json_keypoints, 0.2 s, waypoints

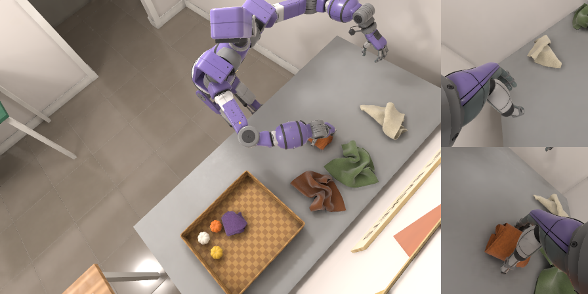R 574 -95 35, -4 -13 -99, 27 95 -14, 95, tips 15 -8 124, 21 102 125, 4 102 125, -13 102 122. L 607 365 152, 0 0 -100, -99 17 0, 52, tips 14 -13 124, 21 -80 125, 4 -80 126, -13 -81 122. Base. Camera 696 -747 1311, -38 26 -89, 82 54 -19
{"right": {"points": [578.8, -78.8, 153.9, 559.1, -149.5, 42.9, 589.9, -40.0, 27.1], "thumb": [14.8, -8.1, 124.3], "index": [21.5, 102.1, 125.5], "middle": [4.0, 101.5, 125.5], "ring": [-12.5, 102.2, 121.9]}, "left": {"points": [606.5, 364.7, 271.9, 571.0, 370.8, 151.9, 642.1, 358.6, 151.9], "thumb": [14.4, -13.2, 124.4], "index": [20.9, -80.1, 125.2], "middle": [4.0, -80.5, 125.6], "ring": [-12.5, -80.5, 121.7]}, "base": [0.0, 0.0, 0.000]}

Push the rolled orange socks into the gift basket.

{"right": {"points": [576.1, -94.5, 139.0, 560.4, -150.5, 19.9, 590.8, -42.4, 18.1], "thumb": [14.8, -6.0, 124.3], "index": [21.5, 100.1, 125.5], "middle": [4.0, 99.5, 125.5], "ring": [-12.4, 101.1, 121.9]}, "left": {"points": [605.7, 364.3, 273.1, 570.1, 370.1, 153.1, 641.3, 358.6, 153.1], "thumb": [14.5, -13.7, 124.4], "index": [20.9, -80.3, 125.2], "middle": [4.0, -79.9, 125.5], "ring": [-12.5, -80.1, 121.7]}, "base": [0.1, -0.5, 0.000]}
